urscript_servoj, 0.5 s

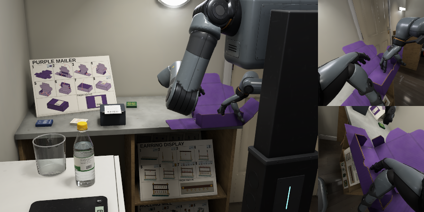R joints -1 32 -52 112 7 -59 22, 381 -63 878, -12 -10 -99, 80 58 -15, 96, tips 16 -17 119, 29 104 124, 6 107 125, -18 107 121. L joints -21 26 -13 126 62 -59 -21, 386 115 981, -10 -49 -87, -78 58 -23, 96, tips 17 25 116, 30 -117 117, 6 -118 119, -19 -117 115. Torso joints 847. Base. Camera -966 691 1457, 91 -26 -33, -27 -96 2
servoj([-0.0242, 0.5514, -0.9131, 1.9477, 0.1163, -1.0303, 0.3920]) # right
rq_move(0) # right
set_thumb([0.016, -0.017, 0.119]) # right
set_index([0.029, 0.104, 0.124]) # right
set_middle([0.006, 0.107, 0.125]) # right
set_ring([-0.018, 0.107, 0.121]) # right
servoj([-0.3601, 0.4473, -0.2216, 2.1916, 1.0829, -1.0251, -0.3584]) # left
rq_move(0) # left
set_thumb([0.017, 0.025, 0.116]) # left
set_index([0.030, -0.117, 0.117]) # left
set_middle([0.006, -0.118, 0.119]) # left
set_ring([-0.019, -0.117, 0.115]) # left
set_torso([0.847])
set_base([0.000, 0.000, 0.0000])

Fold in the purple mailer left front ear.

servoj([-0.0022, 0.5442, -0.9223, 1.9179, 0.1620, -1.0641, 0.3777]) # right
set_index([0.029, 0.105, 0.124]) # right
set_middle([0.006, 0.105, 0.126]) # right
servoj([-0.2806, 0.3533, -0.1298, 1.9866, 1.3847, -1.0187, -0.3589]) # left
set_thumb([0.017, 0.021, 0.117]) # left
set_index([0.030, -0.112, 0.120]) # left
set_middle([0.006, -0.113, 0.121]) # left
set_ring([-0.019, -0.114, 0.117]) # left
set_base([0.000, 0.000, 0.0001])
